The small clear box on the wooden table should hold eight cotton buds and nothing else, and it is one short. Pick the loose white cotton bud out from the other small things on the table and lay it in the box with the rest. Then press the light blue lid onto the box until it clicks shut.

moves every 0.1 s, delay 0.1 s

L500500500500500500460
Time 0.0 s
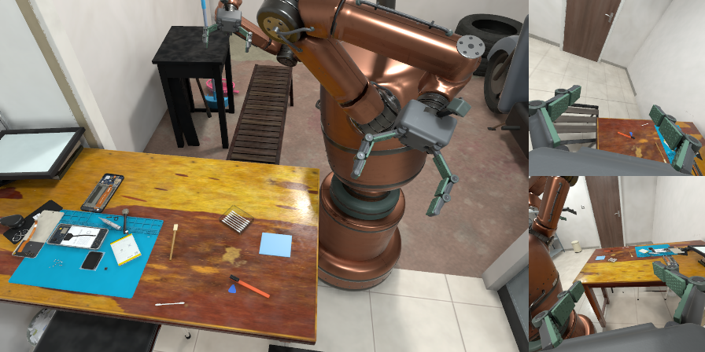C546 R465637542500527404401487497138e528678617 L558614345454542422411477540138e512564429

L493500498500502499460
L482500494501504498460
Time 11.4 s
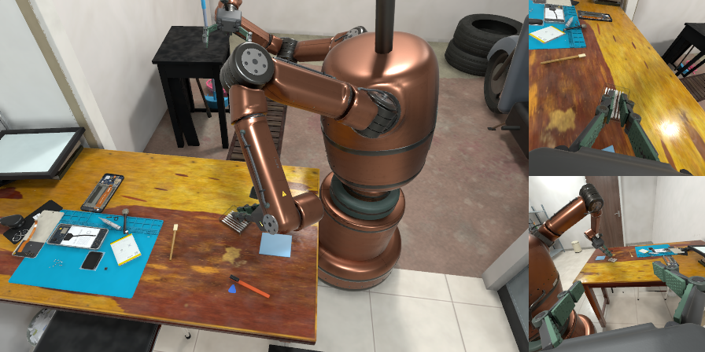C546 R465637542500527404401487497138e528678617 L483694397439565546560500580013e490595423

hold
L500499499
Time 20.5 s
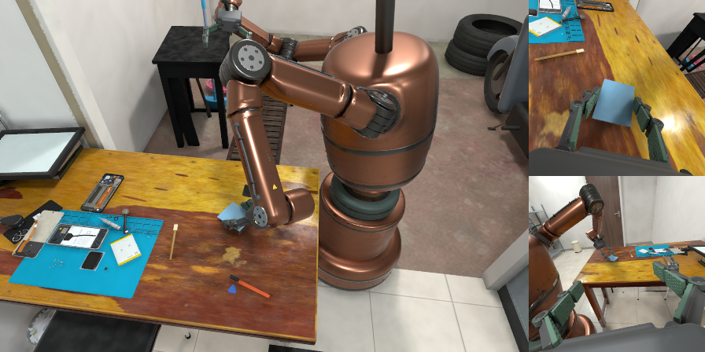C546 R465637542500527404401487497138e528678617 L480699399442570543560500580073e488597430

L500499500500500500540
L500498500500500500540
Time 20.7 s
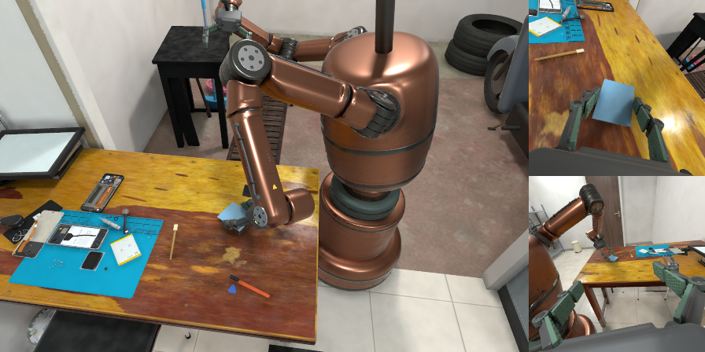C546 R465637542500527404401487497138e528678617 L480699399442570543560500580079e488597430

L500497500500500500540
L501494499500500500540
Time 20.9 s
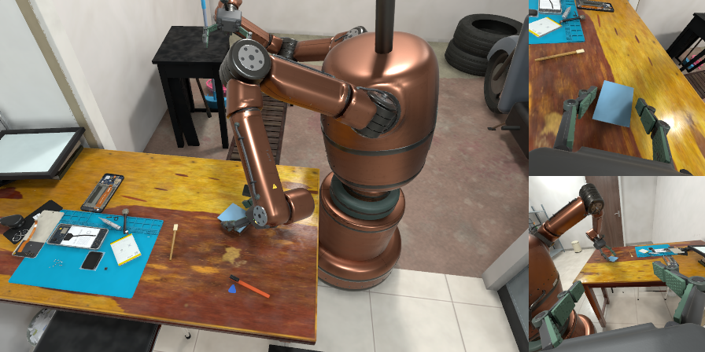C546 R465637542500527404401487497138e528678617 L480699399442570543560500580091e488597430

L502489499500500500540
L505480497500500500534
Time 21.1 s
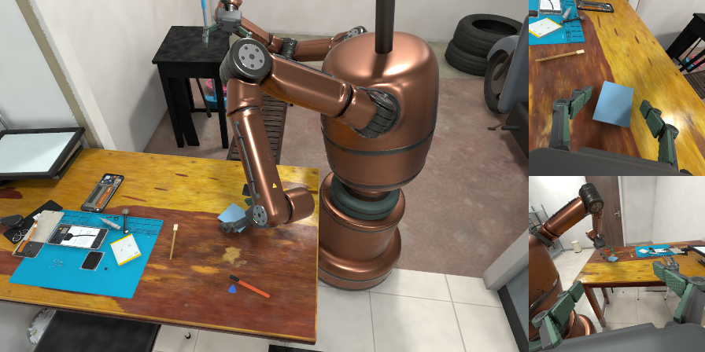C546 R465637542500527404401487497138e528678617 L480698398443570543560500580113e488596430

L509470494
L516460488e514474497
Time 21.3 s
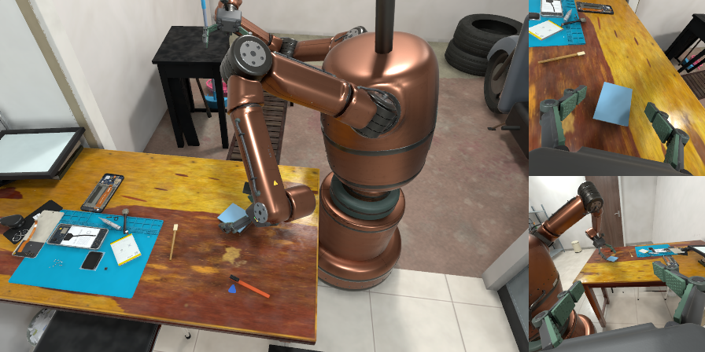C546 R465637542500527404401487497138e528678617 L480695398443570543560500580126e489595431

L524453482
L531451477e519469485
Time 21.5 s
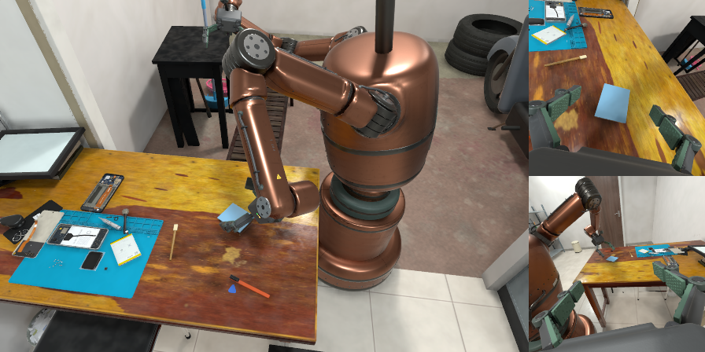C546 R464637542500527404401487497138e528678617 L483689396443570543560500580138e490592431

L534454474e527462476
L532462476e527465475
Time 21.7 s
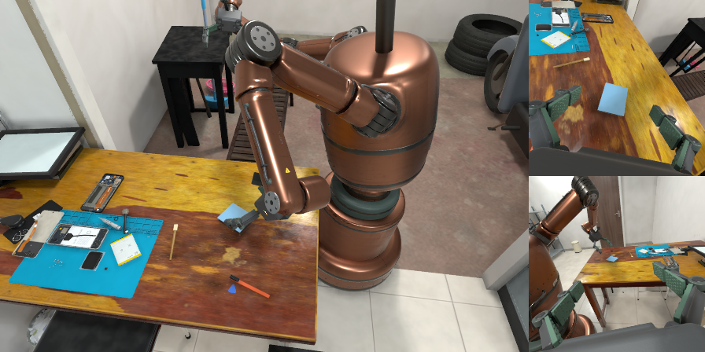C546 R465637542500527404401487497138e528678617 L489680392442570542559500580138e495584428

L527470480
L518482487
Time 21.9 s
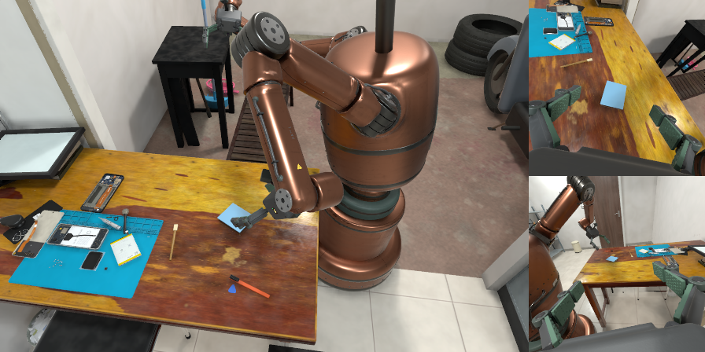C546 R465637542500527404401487497138e528678617 L494674388442570543559500580138e499579424

hold
hold
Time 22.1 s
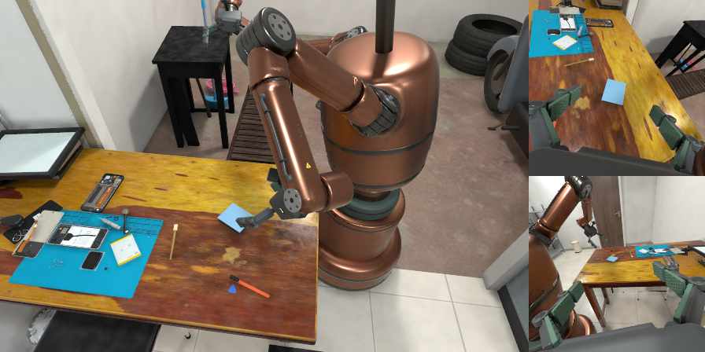C546 R465637542500527404401487497138e528678617 L495672387442570543559500580138e500578423

hold
hold
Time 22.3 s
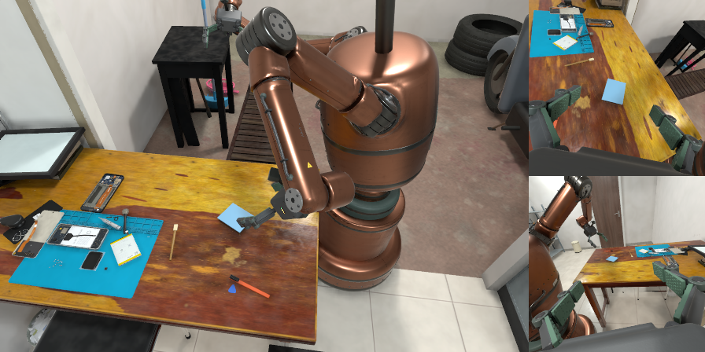C546 R465637542500527404401487497138e528678617 L496672387443570543560500580138e501577422

hold
L501500500
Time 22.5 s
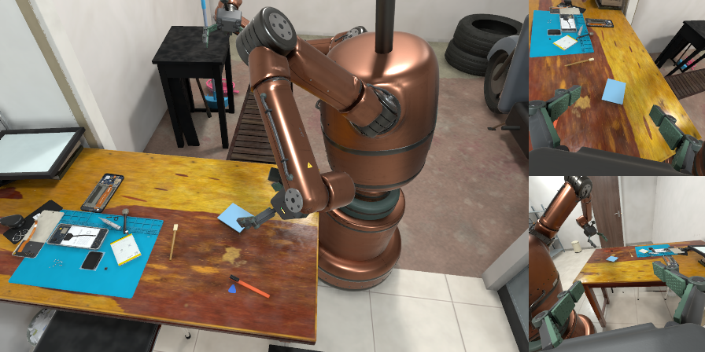C546 R465637542500527404401487497138e528678617 L496672387443570543560500580138e501577422

hold
hold
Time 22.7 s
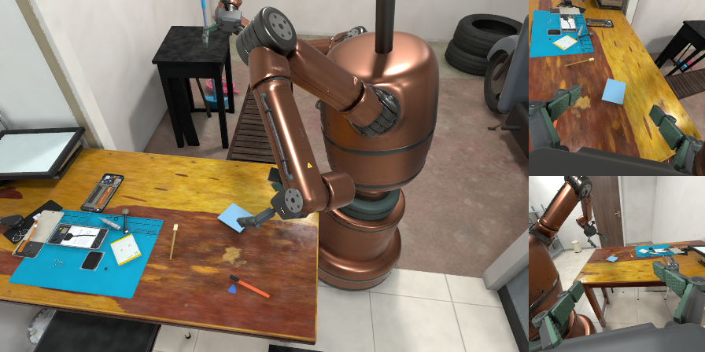C546 R465637542500527404401487497138e528678617 L496672387443570543560500580138e501577422

hold
hold
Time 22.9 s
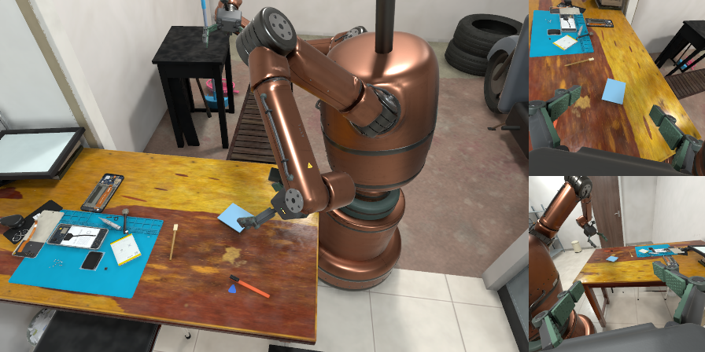C546 R465637542500527404401487497138e528678617 L496672387443570543560500580138e501577422

done
